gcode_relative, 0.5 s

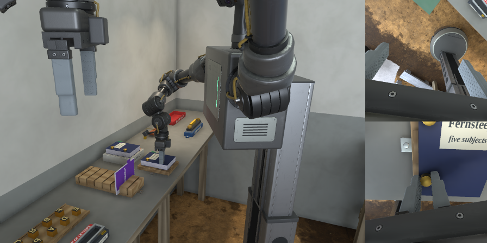R 300 -353 63, 0 0 -100, -19 -98 0, 17. L 426 444 573, 0 0 -100, 0 -100 0, 110. Base. Camera 307 857 668, -8 -95 -31, -100 8 2

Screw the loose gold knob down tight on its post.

T1 G91 G1 X0.0 Y0.0 Z0.0 A0.0 B0.0 C-0.2 S26.5
